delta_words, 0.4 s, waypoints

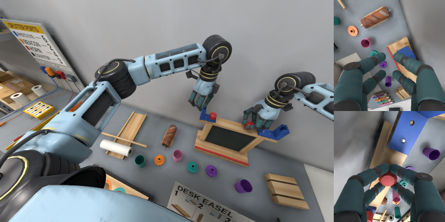R 384 422 294, -6 100 -1, 4 -1 -100, 0, tips 20 -7 128, 19 8 129, -19 10 130, -19 -15 130. L 141 344 345, 0 100 0, 74 0 67, 12, tips 19 14 131, 19 -14 131, -19 -14 131, -19 14 131. Base. Head 23 48. Camera 690, 0 74 67, 100 0 0

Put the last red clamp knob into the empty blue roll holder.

R down 13 near 1 ccw 1t498507497i500487493m500485492r500518492 L right 0 tipaway 0 open 1t500500500i500500500m500499500r500501500 B500500500 E500500
